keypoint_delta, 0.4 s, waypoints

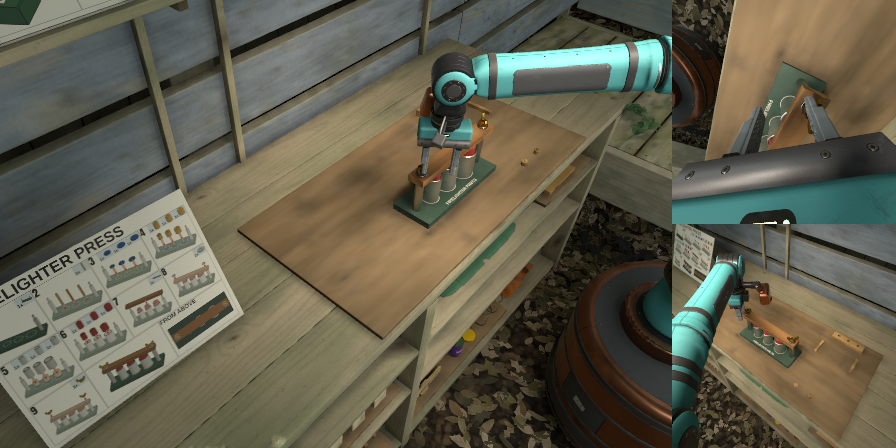R 231 783 971, 0 100 -1, -100 0 9, 52. Camera 960, 0 70 71, 100 0 0

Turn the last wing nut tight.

R481501538501502524496500474
